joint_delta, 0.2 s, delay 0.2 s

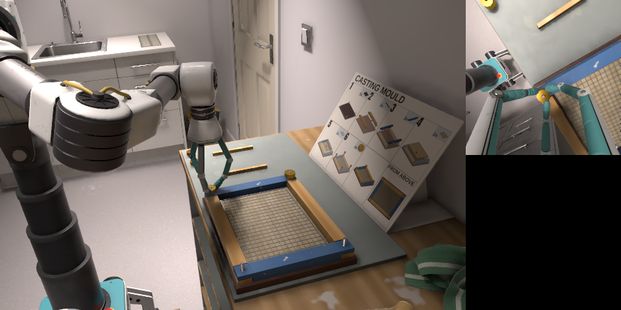R joints 68 57 -85 127 71 -86 131, 456 -208 919, 0 0 -100, 49 -87 -1, 23, tips 0 -17 198, 17 1 198, -12 15 198. Torso joints 448. Base. Camera 315 -1049 1459, 21 86 -47, 96 -27 -6

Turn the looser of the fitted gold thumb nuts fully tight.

R495503506502499496557483t501512496i479505495m512477492 B500500500
